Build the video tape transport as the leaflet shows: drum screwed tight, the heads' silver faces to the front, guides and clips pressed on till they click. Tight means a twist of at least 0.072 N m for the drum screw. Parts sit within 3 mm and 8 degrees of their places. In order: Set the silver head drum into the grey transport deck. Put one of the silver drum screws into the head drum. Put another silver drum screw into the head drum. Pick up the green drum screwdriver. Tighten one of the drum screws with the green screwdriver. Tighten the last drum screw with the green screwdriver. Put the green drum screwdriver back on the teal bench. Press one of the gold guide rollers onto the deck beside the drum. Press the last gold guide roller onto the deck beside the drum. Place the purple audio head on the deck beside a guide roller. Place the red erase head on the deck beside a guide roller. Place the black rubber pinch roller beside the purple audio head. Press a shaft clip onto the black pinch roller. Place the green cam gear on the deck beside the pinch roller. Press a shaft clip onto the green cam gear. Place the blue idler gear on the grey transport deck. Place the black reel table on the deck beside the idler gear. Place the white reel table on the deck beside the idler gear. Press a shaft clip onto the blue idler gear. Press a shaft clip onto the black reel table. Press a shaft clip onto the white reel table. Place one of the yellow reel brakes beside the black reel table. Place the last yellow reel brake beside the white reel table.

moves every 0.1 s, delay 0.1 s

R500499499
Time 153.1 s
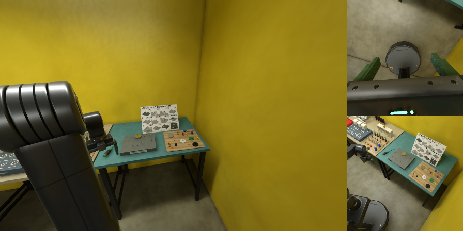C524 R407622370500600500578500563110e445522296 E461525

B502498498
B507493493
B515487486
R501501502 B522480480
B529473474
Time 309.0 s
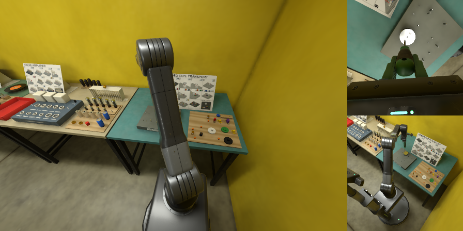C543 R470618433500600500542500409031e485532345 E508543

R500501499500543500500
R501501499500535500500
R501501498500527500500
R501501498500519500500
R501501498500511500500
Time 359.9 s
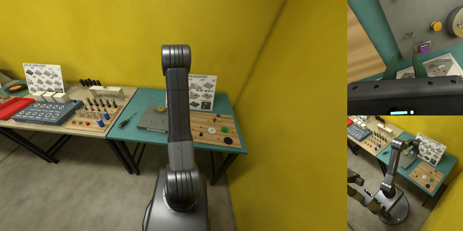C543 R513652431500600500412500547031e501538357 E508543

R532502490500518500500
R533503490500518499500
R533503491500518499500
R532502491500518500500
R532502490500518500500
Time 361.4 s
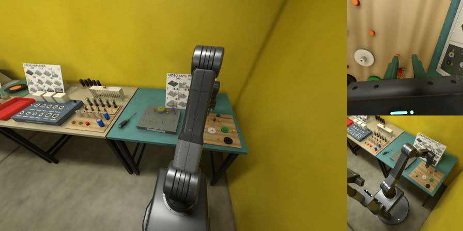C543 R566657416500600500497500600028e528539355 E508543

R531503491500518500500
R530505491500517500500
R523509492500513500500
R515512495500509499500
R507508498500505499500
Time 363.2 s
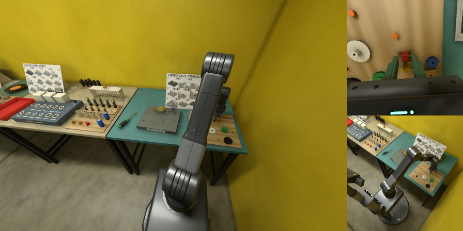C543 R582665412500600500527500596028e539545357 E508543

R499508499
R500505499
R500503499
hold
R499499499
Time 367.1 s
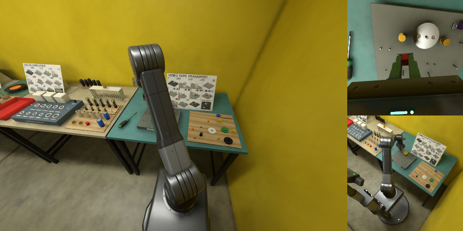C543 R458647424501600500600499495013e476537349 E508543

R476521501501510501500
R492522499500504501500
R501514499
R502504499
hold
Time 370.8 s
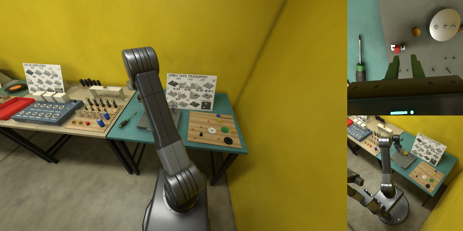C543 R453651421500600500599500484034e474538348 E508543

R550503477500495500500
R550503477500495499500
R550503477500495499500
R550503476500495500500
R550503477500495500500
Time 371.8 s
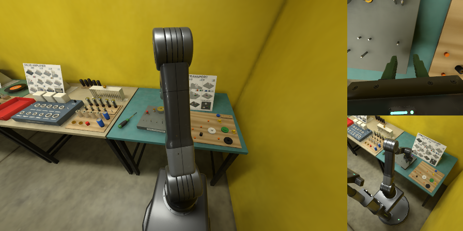C543 R507655396499600500600501504034e500525337 E508543

R549503477499495499500
R549503477500495499500
R549504477500495499500
R548504478500496499500
R545506479500496499500
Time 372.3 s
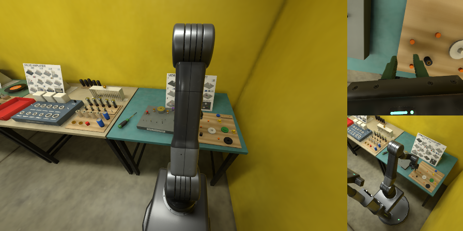C543 R534657383500600500599500514034e512523334 E508543

R533510485500497499500
R519512492500498500500
R507508496
hold
hold
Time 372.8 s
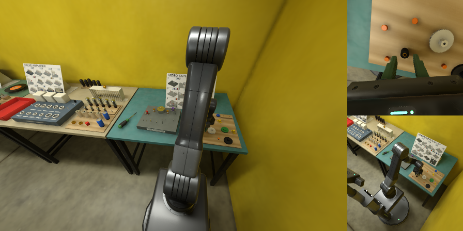C543 R549662376499600500598501519034e521525336 E508543

hold
R500500500
hold
R500504499
R499511499
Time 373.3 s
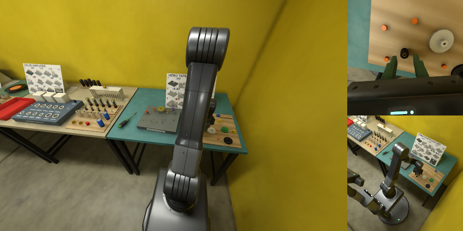C543 R549662376500600500598500519034e521525336 E508543

R499516499
R500518500
R500515499
R499510499
R499505499
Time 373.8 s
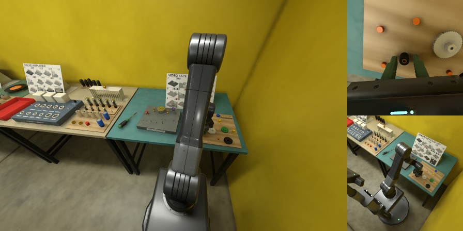C543 R549670376500600500598500519034e523529343 E508543

hold
hold
R500499499500500499466
hold
R500499500500500500500
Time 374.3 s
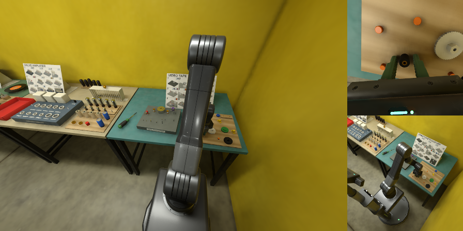C543 R549672376500600500598500519034e523530344 E508543

hold
hold
hold
hold
hold
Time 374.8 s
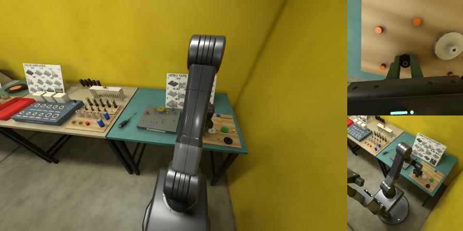C543 R549672377500600500598500519019e523530344 E508543

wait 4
R498500499
hold
hold
hold
R500492499
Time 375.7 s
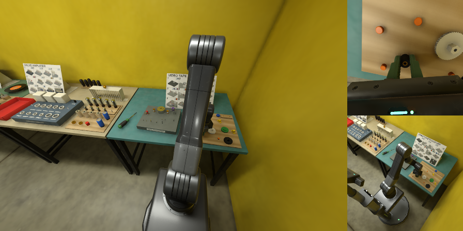C543 R549672376500600500598500519019e523530345 E508543

R498485501500499500500
R490480509500493500500
R481477518500487500500
R474480525500484500500
R471484529500483500500
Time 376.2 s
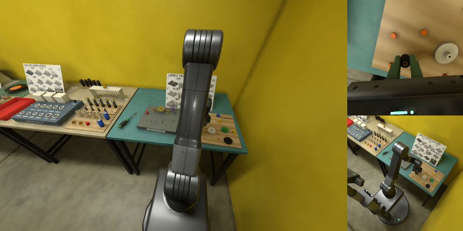C543 R543662382500600500595500532019e519526340 E508543

R470487530500483500500
R470488530500483501500
R470489530500483501500
R470489530500483500500
R470488530501483500500
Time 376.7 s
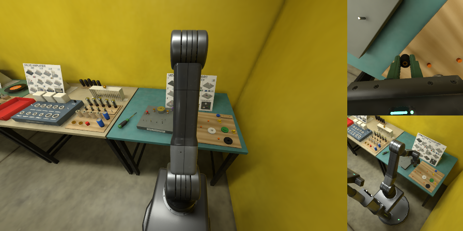C543 R527656399500600500579500561019e510527341 E508543

R470488530501483501500
R470488530500483501500
R470489530500483500500
R470493530500483500500
R472498527500485500500
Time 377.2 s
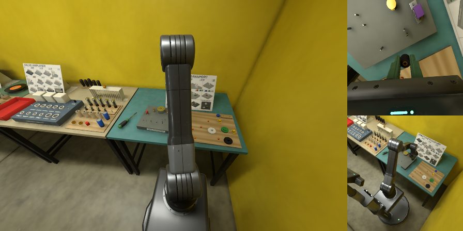C543 R510650417500600500556500583019e502530346 E508543

R483508517501490500500
R494516506
R500513500
R501504498500500501500
hold
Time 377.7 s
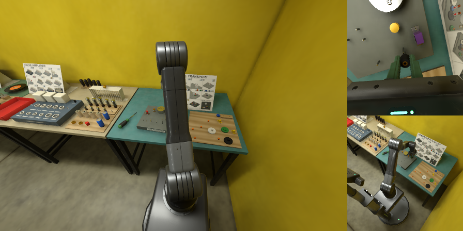C543 R504655423500600500545500589019e497535353 E508543

hold
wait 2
R501502500
R501504500
R501506500
R500506499
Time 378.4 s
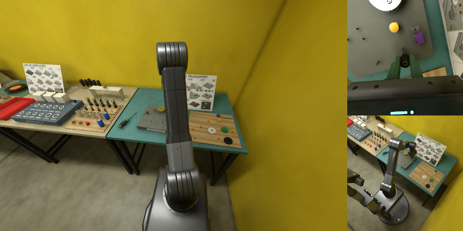C543 R504656423500600500545500589019e498536354 E508543

R500508498
R500514499
R500520499500500500500
R500524499
R500519500
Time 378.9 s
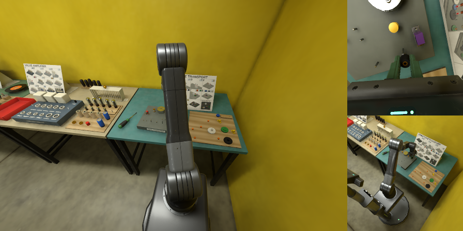C543 R504659424500600500545500589019e497538357 E508543

R500503499
hold
R500501499
hold
hold
R500501499500500500515
R500501499500500500511
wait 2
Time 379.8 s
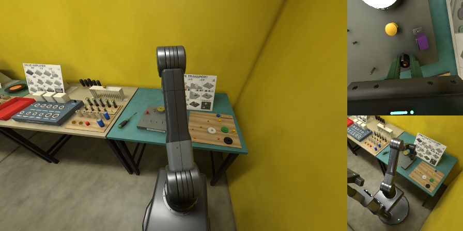C543 R504664423500600500545500589019e497540358 E508543

hold
hold
hold
hold
hold
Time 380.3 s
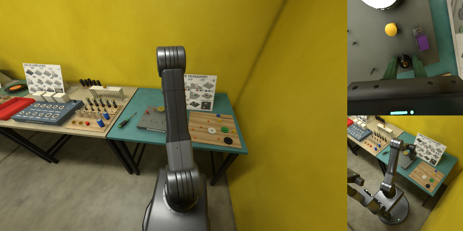C543 R504664423500600500545500589030e497540358 E508543

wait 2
R501492499
R502484498
R508477491
R517475482
R528484471
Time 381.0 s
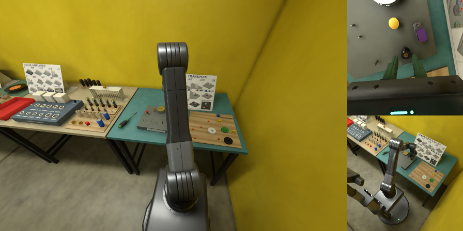C543 R507657420500600500545500589030e498536354 E508543

R535497463500500500495
R538505460
R539507460
R538507461
R535507463
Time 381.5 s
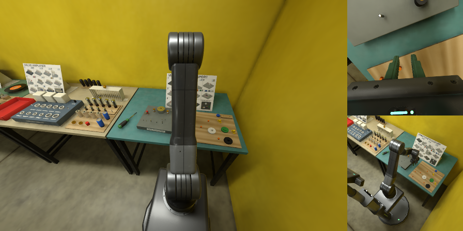C543 R526657401500600500545500589025e508528344 E508543

R526511472
R515514483
R506510492
hold
hold
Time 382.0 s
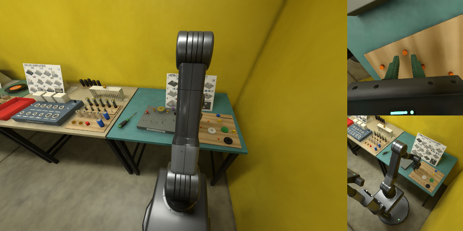C543 R536662390500600500545500589025e514527342 E508543

hold
R500507499
R500515499
R500519499
R500517499
R500513499
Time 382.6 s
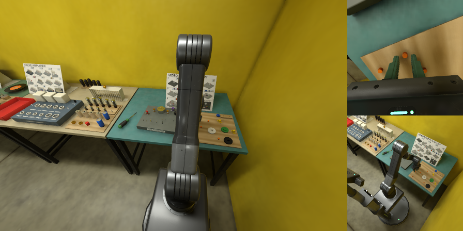C543 R536668390500600500545500589025e514530347 E508543

R500507499
hold
R499500499
R499500499500500500475
hold
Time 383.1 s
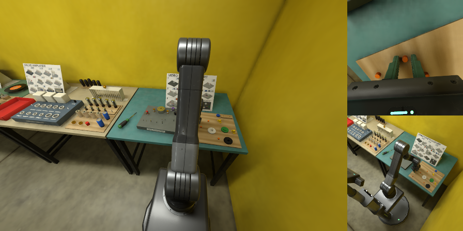C543 R536672390500600500545500589025e515532350 E508543

hold
hold
hold
hold
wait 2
R500492499
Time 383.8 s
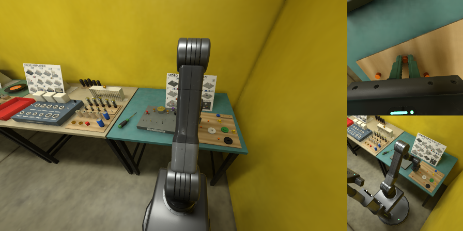C543 R536672390500600500545500589012e515533350 E508543

R499485501
R491478509500497500500
R481475518500495500500
R474476525500494500500
R471480529500493500500
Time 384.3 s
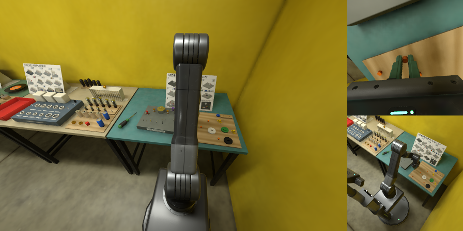C543 R530662396500600500540500592012e512529345 E508543

R469482531500493500500
R468483531500493501500
R469483531500493501500
R469484531501493500500
R470489530501493500500
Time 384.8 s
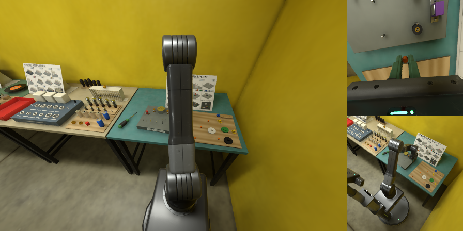C543 R513652414500600500527500596012e503530346 E508543

R473495526500494501500
R484507516500496501500
R494515505
R500511499
R501503498
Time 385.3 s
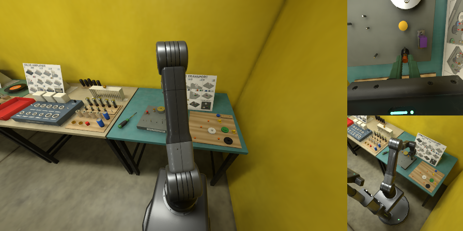C543 R504655423500600500520500598012e498535353 E508543

hold
hold
R501502500
R501505500
R500506499
R500506499
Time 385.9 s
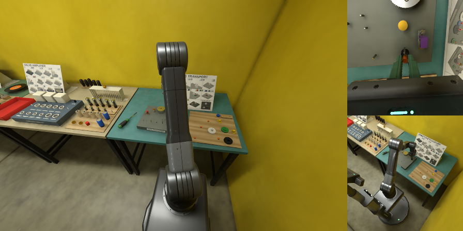C543 R504656423500600500520500598012e498536354 E508543

R500506499
R501505499
R500505499
R500506499
hold
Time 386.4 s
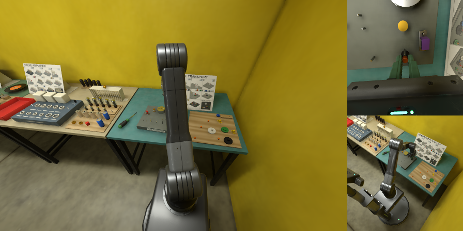C543 R504658423500600500520500598012e498537355 E508543

hold
hold
R500502499
R500499499
R500498499
hold
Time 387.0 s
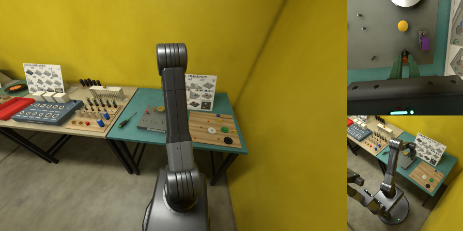C543 R504658423500600500520500598012e497537355 E508543

hold
R500498499501500500515
R500498499501500500510
hold
hold
hold
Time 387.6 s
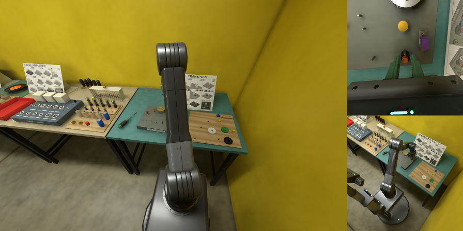C543 R504658423500600501520499598022e497537354 E508543

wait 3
R501493499
R504486498
R518483493500501500500
R535486486500502500519
R546493482500502500500
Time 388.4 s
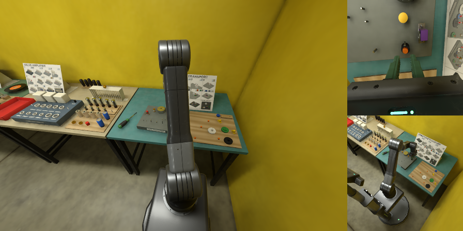C543 R510653421500600501521499598022e500534352 E508543

R550501480500502500500
R552504479499502500500
R552504479500502499500
R551504479500502499500
R551503479500502500500
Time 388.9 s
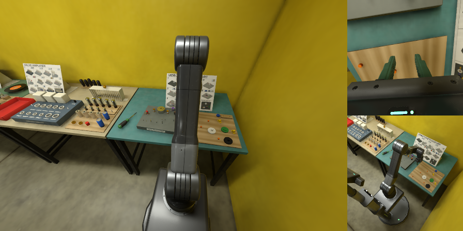C543 R537654410500600501525500597041e513531347 E508543

R551503480500502500500
R551504480500502499500
R551504480500502499500
R551504480500502499500
R551504480500503499500
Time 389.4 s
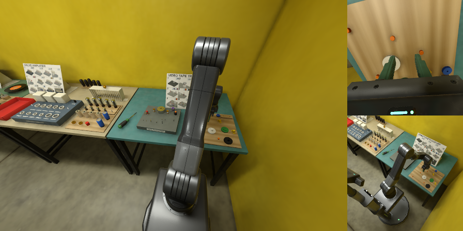C543 R565656399500600501528499596041e527531345 E508543

R551504480
R550504480499502500500
R546506481499502500500
R533510486
R519512492500501499500
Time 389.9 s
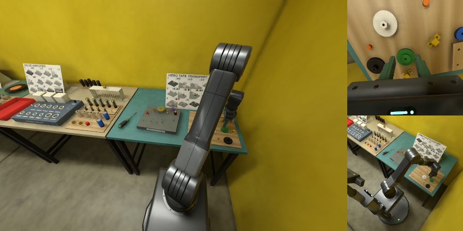C543 R592659389499600500532500595041e543535344 E508543

R507508496
hold
hold
hold
hold
hold
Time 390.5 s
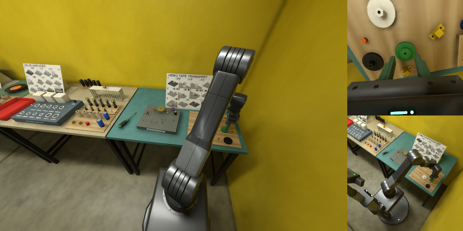C543 R595662388500600500533500594041e546538344 E508543

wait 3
R498506500
R498512500
R499514500
R499513499501500500500
R499510499
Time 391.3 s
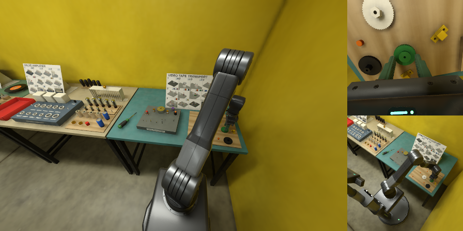C543 R595667388500600500533500594041e548540347 E508543

R499506499
R499502499
hold
hold
R499499499500500500460
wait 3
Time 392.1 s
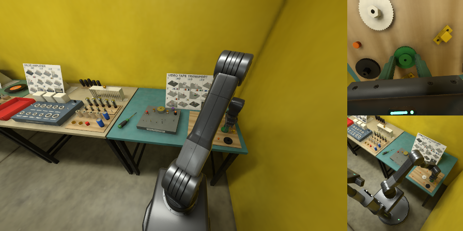C543 R595670388500600500533500594041e549541348 E508543

hold
hold
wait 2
R499492500
R497485500
R483480502
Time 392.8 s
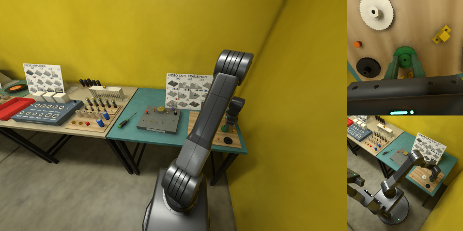C543 R595668388500600500533500594026e548541347 E508543

R468479504
R457482506
R452487507500501500500
R450490508
R450491507
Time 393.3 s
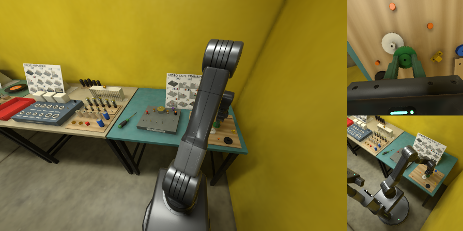C543 R575659391500600500534500594026e536533344 E508543

R450492507500501501500
R450492507
R450492507
R450491507
R450491507500501500500
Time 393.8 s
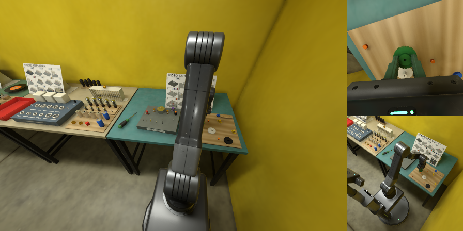C543 R548655396500600500535500594026e521528341 E508543

R450491507
R450492507
R451492507
R451491508500501501500
R451492507
